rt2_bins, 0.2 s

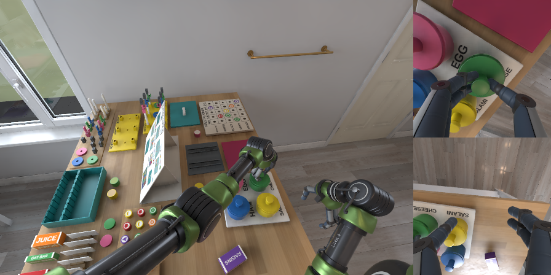R 401 -411 1008, 0 0 -100, -96 -29 0, 90, tips 0 -54 145, 12 53 146, -12 53 146. L 600 -277 943, -3 2 -100, 46 -89 -3, 14, tips 0 16 144, 12 -14 145, -12 -16 146. Base. Camera 115 -7 1691, 70 -3 -71, -5 -100 0

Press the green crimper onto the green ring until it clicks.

0 128 128 128 128 128 128 74 128 128 128 128 128 128 128 128 128 128 129 122 128 128 128 255 128 128 128 128 128 128 128 128 128 128 128 128
